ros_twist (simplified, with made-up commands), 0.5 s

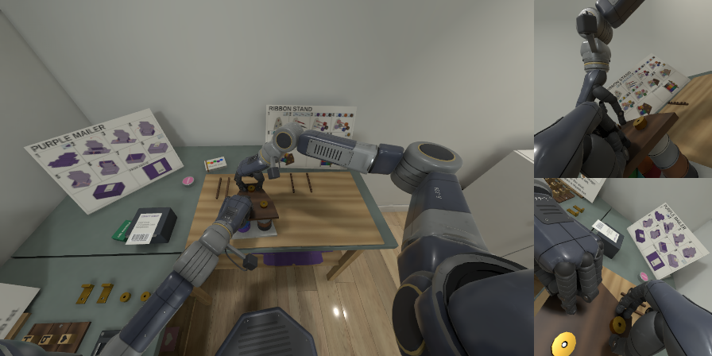R 511 -17 167, 1 -1 -100, 28 96 0, 32, tips 15 23 124, 24 70 126, 6 70 126, -10 40 66, -21 39 60. L 429 -7 154, 51 -30 -81, -70 40 -59, 0, tips 21 -44 80, 17 -51 125, 6 -44 75, -10 -40 66, -23 -38 59. Base. Camera 109 -12 642, 67 -10 -73, -15 -99 0

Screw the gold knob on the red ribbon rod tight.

right_twist: {linear: {x: 0.000, y: -0.001, z: -0.001}, angular: {x: 0.00, y: 0.02, z: 1.88}}
right_gripper: {position: 0.032}
right_thumb: {thumb_x: 0.000, thumb_y: 0.000, thumb_z: 0.000}
right_index: {index_x: 0.000, index_y: 0.000, index_z: 0.000}
right_middle: {middle_x: 0.000, middle_y: 0.000, middle_z: 0.000}
right_ring: {ring_x: 0.000, ring_y: 0.000, ring_z: 0.000}
right_little: {little_x: 0.000, little_y: 0.000, little_z: 0.000}
left_twist: {linear: {x: 0.000, y: 0.001, z: 0.000}, angular: {x: 0.00, y: 0.00, z: 0.00}}
left_gripper: {position: 0.000}
left_thumb: {thumb_x: 0.000, thumb_y: 0.000, thumb_z: 0.000}
left_index: {index_x: -0.002, index_y: 0.001, index_z: 0.000}
left_middle: {middle_x: 0.000, middle_y: 0.000, middle_z: 0.000}
left_ring: {ring_x: 0.000, ring_y: 0.000, ring_z: 0.000}
left_little: {little_x: 0.000, little_y: 0.000, little_z: 0.000}
cmd_vel: {linear: {x: 0.000, y: 0.000}, angular: {z: 0.000}}
